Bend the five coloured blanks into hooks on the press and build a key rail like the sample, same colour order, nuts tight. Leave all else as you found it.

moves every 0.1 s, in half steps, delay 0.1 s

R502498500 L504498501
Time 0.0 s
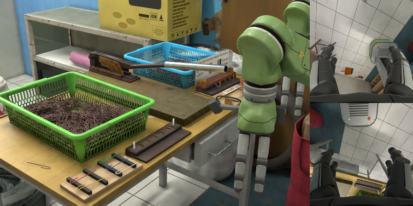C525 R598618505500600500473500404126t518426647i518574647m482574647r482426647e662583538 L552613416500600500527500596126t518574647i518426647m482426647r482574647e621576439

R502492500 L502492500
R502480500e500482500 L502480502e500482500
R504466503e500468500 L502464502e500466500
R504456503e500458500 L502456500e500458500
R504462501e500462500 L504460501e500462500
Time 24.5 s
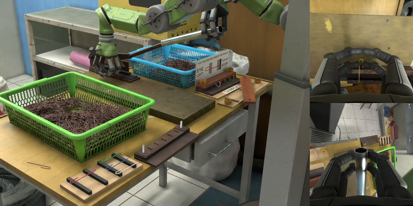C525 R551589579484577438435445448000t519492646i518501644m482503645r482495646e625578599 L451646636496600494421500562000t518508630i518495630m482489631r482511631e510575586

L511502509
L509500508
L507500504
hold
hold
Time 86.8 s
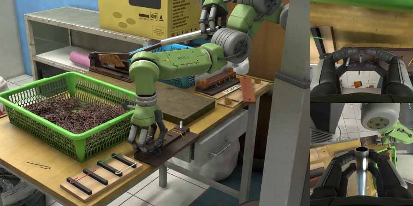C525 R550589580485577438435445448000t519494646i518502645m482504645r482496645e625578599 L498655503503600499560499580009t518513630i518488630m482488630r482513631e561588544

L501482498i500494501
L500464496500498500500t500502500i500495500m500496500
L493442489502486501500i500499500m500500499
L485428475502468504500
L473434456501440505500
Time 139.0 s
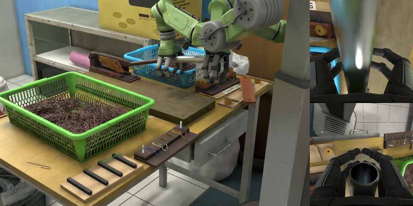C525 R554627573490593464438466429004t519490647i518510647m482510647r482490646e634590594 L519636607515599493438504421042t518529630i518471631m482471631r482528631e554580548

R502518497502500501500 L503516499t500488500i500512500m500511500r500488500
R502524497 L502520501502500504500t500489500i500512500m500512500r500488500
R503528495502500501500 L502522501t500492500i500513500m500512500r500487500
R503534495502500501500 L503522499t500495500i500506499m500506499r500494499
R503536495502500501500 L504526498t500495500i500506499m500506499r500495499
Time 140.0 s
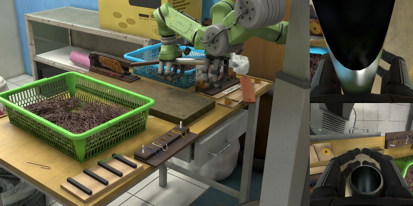C525 R554631573488593465439465429004t519490647i518510647m482510647r482490646e636590594 L519641608512599498439506421008t518515630i518491630m482491629r482509629e555584547

R503558490 L503550495t500499500i500499501m500499501r500501501
R502558492 L503552495495498501500t500498501i500498501r500502501
R502556492504500500500 L503550495
R501552491 L505550496495500501500
R501548491 L503548495
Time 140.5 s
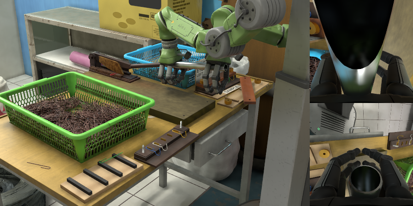C525 R554636572486593466440464429004t519490647i518510647m482510647r482490646e637592594 L520644608511599499439506421005t518511631i518490630m482490630r482510630e555585546

hold
R502544492
hold
hold
R502534492t500506500i500495500m500495500r500505500 L506534494t500505500i500495500m500494500r500506500
R501526494 L505522496492498498500t500511500i500489500m500489500r500511500
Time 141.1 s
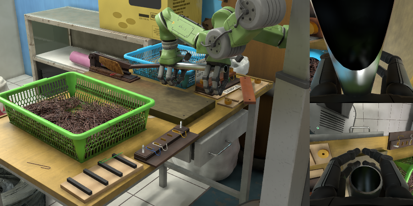C525 R554637572485593465440464428004t519490647i518510647m482510647r482490646e638592594 L519645608510600500438506422005t518511631i518489630m482490630r482510630e555586546

R502516497i500495500m500495500 L505508496492498498500t500515500i500484500m500484500r500516500
R502508497t500505498i500493497m500493497r500506498 L504496498492500498500t500512501m500487500
R501498498i500493497m500494497 L503484499r500508500
R503490499r500505498 L501472503496500500500
R503484502m500494498r500506498 L500468500t500501500
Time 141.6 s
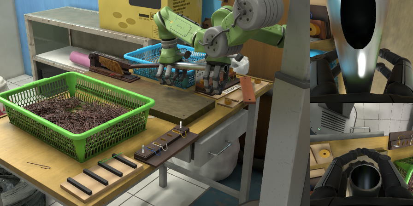C525 R554636572487593466439465428000t519495647i518507647m482506647r482493647e638592593 L520643608513599497439505421038t518527632i518473630m482473631r482527630e555584546

R504480505t500505498i500493497 L500470500t500500499
R503478507t500504498 L495470504498500499500
R505478508i500494498m500495498r500505498 L487468511497500498500
R505478508t500503498i500495498 L474456519497500498500
R503478507 L464440525e468474541
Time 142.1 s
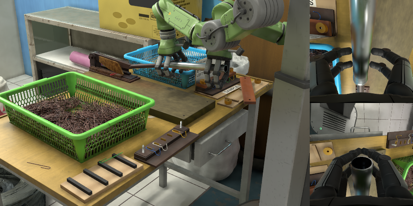C525 R555631574487593467439466428000t519495647i518507647m482506647r482493647e638590593 L518635609513599494439504421039t518528631i518472630m482472631r482528630e553580549

R503480507t500504498i500494497m500494497r500505497e497496501 L454424533499500497500e460464551
R505480508e497502501 L443418536498504499500e451456557
R505476508498500499500t500504498m500495497 L429432532502518501500
R502468508497500498500 L414456525504534505500
R499452506492502498500r500505498 L409484515508548507500
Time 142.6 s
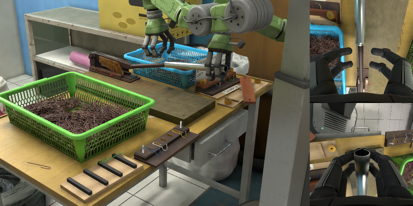C525 R556625576487593466439466428000t519494647i518507647m482505647r482493646e638589594 L505617617514599493435504424039t518528631i518472630m482472631r482528630e542570562

R494438506488502497500i500495498e487492502 L409502508509556508500e456512527
R490424505483502497500e481494505 L410512502511560509500e460512520
R487416506481502496500t500518490i500480488m500479488r500521488e475490506 L410514502511560509500e460510516
R486414508479502496500t500530481i500465474m500464474r500536474 L409516503511562509500e457514516
R484418507478502498500t500535475i500459465m500457464r500543465 L411518507510562511500
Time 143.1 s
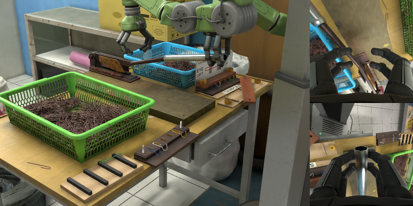C525 R555610578487589456437459434000t519492647i518504646m482505646r482494646e632586595 L481617620506600495407504463039t518528631i518472630m482472631r482528630e530571570

R484424507477504500500t500534476m500458465r500541466 L422524513509562508500
R484428507477506503500i500460467r500541467 L432532520509562505500
R487440506480504502500t499534477m500458466e489462510 L444538527507562504500
R491456504486504501500e495466504 L453544535505562503500
R496474500493502500500 L458546538505562503500
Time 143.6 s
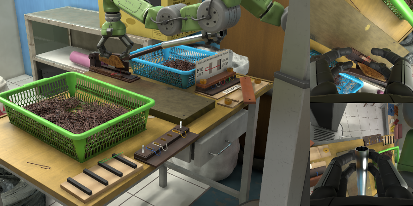C525 R551592580485579440436447445000t519494646i518503645m482504645r482496645e626578598 L461623625502600500402502517039t518528631i518472630m482472631r482528630e518574575

Rt500534477 L461550537504560500500
R499492497 L468552537504550500500
L479558531503536502500
L491552523502520504500
L499540513
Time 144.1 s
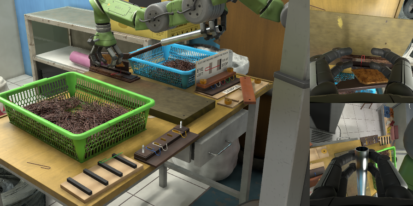C525 R550589580485577438435445447000t518494646i518503645m482504645r482496645e626576599 L452636634504600502420502559039t518528631i518472630m482472631r482528630e509573583

L503524507
hold
hold
L502500497502500501500
hold
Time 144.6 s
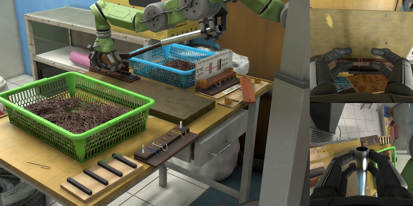C525 R550589580485577438435445447000t518494646i518503645m482504645r482496645e626576599 L451642636503600502421501562039t518528631i518472630m482472631r482528630e508573585

hold
L509504505t500497500i500503500m500503500r500497500e500484507
L513510513500498500500t500491500i500508500m500508500r500492500e504486509
L517514515t500496500i500503500m500503500r500497500
L519516514500498500500t500499499i500503499m500503499r500497499
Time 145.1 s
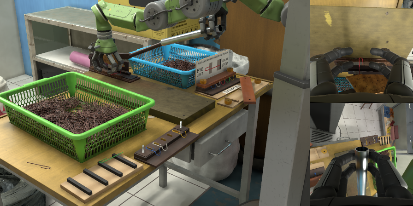C525 R550589580485577438435445447000t518494646i518503645m482504645r482496645e626575598 L452643638502600503421500562033t518524631i518475630m482475631r482525630e509572585

L517514515502498501500t500502500i500502500m500502500r500498500
L514514511t500498500i500505500m500505500r500495500
L510514506t500497500
L507512504t500495500i500504500m500505500r500495500
Lt500496500
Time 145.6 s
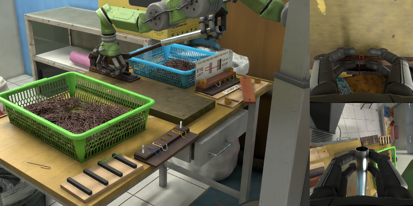C525 R550589580485577438435445447000t518494646i518503645m482504645r482496645e626576598 L455647641502600503420500561024t518521631i518481630m482480630r482519630e510573587

L503502499t500497500
Lt500500499i500503499m500502499r500498499
Lt500498498i500506498m500505498r500495498
Lt500499499m500504499r500496499
Lt500498500i500504499m500504500r500496500
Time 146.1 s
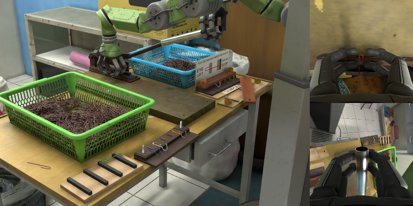C525 R550589580485577438435445447000t518494646i518503645m482504645r482496645e626576598 L456648642502600503421500561016t518517630i518485629m482485629r482515629e510573587

Lt500498500i500503499m500503500r500497500
Lt500497500i500503500m500503500r500497500
Li500503500m500503500r500497500
Lt500498500i500503500m500504500r500496500
Lt500498499m500504499r500496499
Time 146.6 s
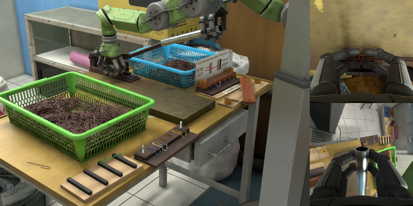C525 R550589580485577438435445447000t518494646i518503645m482504645r482496645e626576598 L456648642502600503421500561007t518514629i518491628m482489629r482511629e510573587

hold
Li500501500
hold
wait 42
L508494495
L514488488
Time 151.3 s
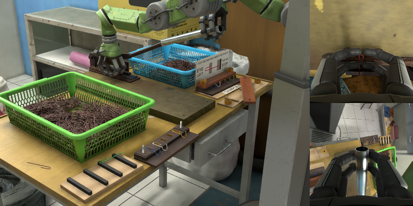C525 R550589580485577438435445447000t518494646i518503645m482504645r482496645e626576598 L456648642502600503421500561003t518512628i518493628m482489629r482511630e510573587

L527484479
L532486470
L519490465
L499494460500498500500
L483490443498492499500
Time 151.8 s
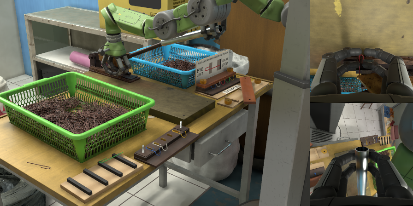C525 R550589580485577438435445447000t518494646i518503645m482504645r482496645e626576598 L461645635502600503420499561003t518512628i518493628m482489630r482511630e516579581

L479482422498480499500
L484458415500452500500
L494440414500424500500
L500434418500408500500
L505442419498402499500
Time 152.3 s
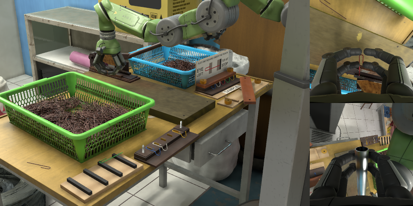C525 R550589580485577438435445447000t518494646i518503645m482504645r482496645e626575598 L457636616500600504403499525003t518512628i518493628m482489630r482511630e519582570

L509458412498400499500e526496457
L512472407499400497500e529504457
L516486400499402497500
L517492398499402497500
L518496396498402499500
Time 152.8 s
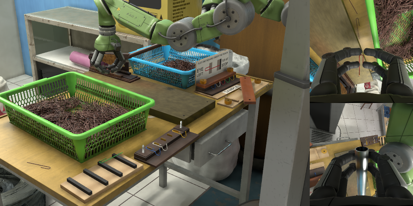C525 R550589580485577438435445447000t518494646i518503645m482504645r482496645e626575598 L459628593498600503419500441003t518512628i518493628m482489630r482511630e527582558

L518494396498402499500
L518496396498402499500
L517496398498402499500
L517496398498402499500
L520496398498402499500
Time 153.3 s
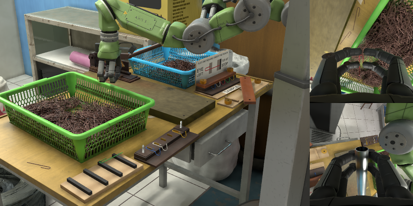C525 R550589580485577438435445447000t518494646i518503645m482504645r482496645e626575599 L463627566496600500493500400003t518512628i518493628m482489630r482511630e538581548

L523496400498404499500
L530496404500404500500
L542496408500402500500
L551498412498402499500e544498489
L560500417498402499500e548506494
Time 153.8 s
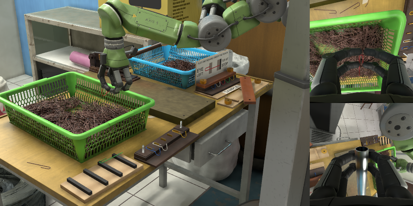C525 R550589580485577438435445447000t518494646i518503645m482504645r482496645e626575599 L471626541498600498572501431003t518512628i518493628m482489630r482511630e547577542

L567504424498404499500e551510501
L576506432501404498500e558502505
Re497496501 L585510441501404498500e563508512
Re497494501 L588512448498402499500e563508519
L592516453498402499500
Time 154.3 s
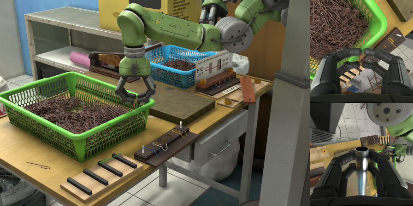C525 R550589580485577438435445447000t518494646i518503645m482504645r482496645e626575599 L490627524500600498599500511003t518512628i518493628m482489630r482511630e562579543

L591516454498404499500
L588520455499408497500
L568540464501428498500
L544558478500454500500
L523560488498478499500
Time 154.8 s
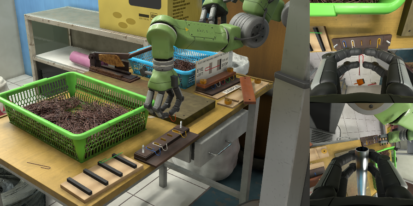C525 R550589580485577438435445447000t518494646i518503645m482504645r482496645e626575599 L511635513502600499565499576003t518512628i518493628m482489630r482511630e575578552

L508546495
L501524498
hold
hold
hold
L501500498
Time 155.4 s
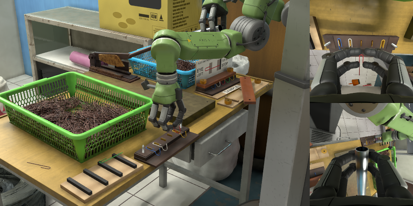C525 R550589580485577438435445447000t518494646i518503645m482504645r482496645e626575599 L512642512502600499560500580003t518512628i518493628m482489630r482511630e576581554

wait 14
L495510504
Re497496501 L489520507e498516492
L481532512
L477538514498500499500
L484538511
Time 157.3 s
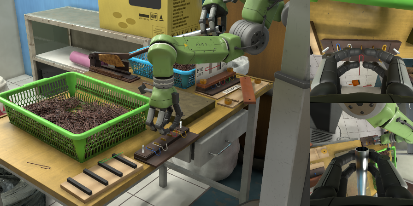C525 R550589580485577438435445447000t518494646i518503645m482504645r482496645e626575599 L509647515503600498560500580003t518512628i518493628m482489630r482511630e576583552

L492530505
L497522501
L500514500
L500512500
L501510498
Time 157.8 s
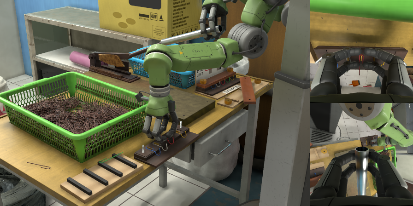C525 R550589580485577438435445447000t518494646i518503645m482504645r482496645e626575599 L508654516503600498560500580003t518512628i518493628m482489630r482511630e575586550

L501506498
hold
hold
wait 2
Lt500501501i500497501m500501499r500499499
Lt500502502i500494502m500498501r500502501
